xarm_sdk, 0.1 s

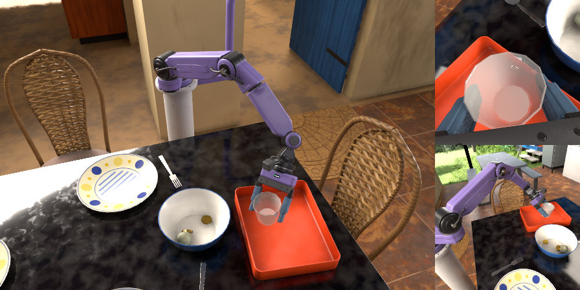R 653 104 103, 49 -50 -72, -75 -66 -5, 77. Camera 1215 -226 918, -71 23 -66, 31 95 0
arm.set_servo_cartesian([652.9, 103.9, 102.7, -176.1, -44.0, -51.2])
arm.set_gripper_position(696)

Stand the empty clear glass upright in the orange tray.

arm.set_servo_cartesian([657.2, 113.3, 86.8, -178.7, -52.0, -48.0])
arm.set_gripper_position(606)
